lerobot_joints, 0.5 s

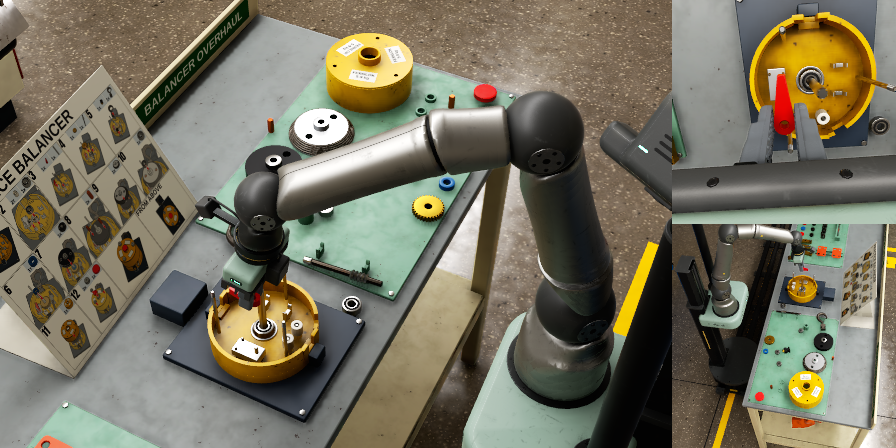R joints -44 11 -19 105 -1 55 28, 477 204 1101, 18 -1 -98, -3 -100 0, 17. Torso joints 525. Camera -28 951 2236, 29 -60 -74, -91 -42 -1
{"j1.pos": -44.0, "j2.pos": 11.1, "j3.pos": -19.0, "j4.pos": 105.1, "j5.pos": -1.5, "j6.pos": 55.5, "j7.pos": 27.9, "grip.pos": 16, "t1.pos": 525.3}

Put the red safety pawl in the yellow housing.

{"j1.pos": -43.4, "j2.pos": 17.4, "j3.pos": -17.4, "j4.pos": 111.1, "j5.pos": 0.1, "j6.pos": 43.6, "j7.pos": 29.3, "grip.pos": 0, "t1.pos": 525.3}
